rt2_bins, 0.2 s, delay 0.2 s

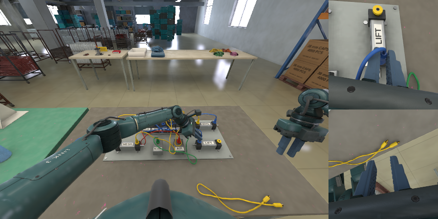R 322 -469 199, -33 11 -94, -30 -95 0, 24. L 475 -204 98, -17 -69 -70, -97 24 0, 11. Base. Head -2 39. Camera 114 -2 585, 78 -2 -63, -3 -100 0

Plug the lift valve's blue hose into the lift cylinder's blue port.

0 128 128 128 128 128 128 199 128 128 125 128 128 128 255 128 128 128 128 128
